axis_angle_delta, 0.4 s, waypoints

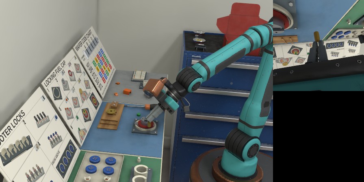R 597 185 907, 71 14 -69, -17 98 2, 4. Camera 905 1481 1627, -17 -90 -41, -99 16 5

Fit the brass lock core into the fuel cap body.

position: -0.8 -8.8 -1.4; rotation: -0.02 0.00 -1.00 21.5; gripper: 0.0
